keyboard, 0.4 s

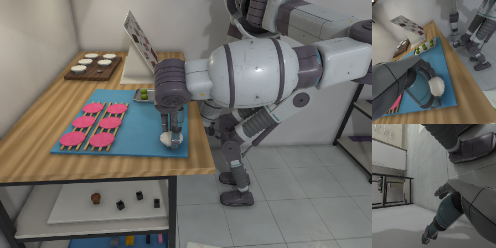R 403 1074 1569, 83 -1 56, 44 62 -65, 119, tips 21 -14 152, 30 130 154, 6 130 155. L -28 441 622, 0 100 0, 24 0 -97, 64, tips 22 -16 153, 33 -100 154, 9 -101 154. Base. Camera 1306, 2 54 84, 100 -3 0

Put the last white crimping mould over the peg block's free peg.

L> a31 r39 w38 x15 thumb 0 -1 1
